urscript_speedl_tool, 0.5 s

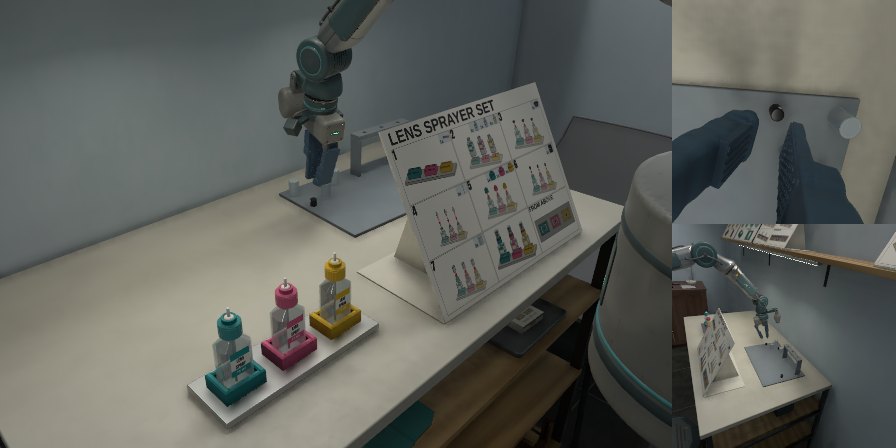R -46 449 1042, -10 98 17, -50 -20 84, 21. Base. Camera 532, 0 48 88, 100 1 0

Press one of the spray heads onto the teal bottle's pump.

speedl(in_tool([-0.006, 0.007, 0.003, 0.00, 0.00, 0.00]), a=5)
rq_move(196)
set_base([0.000, 0.000, 0.000])
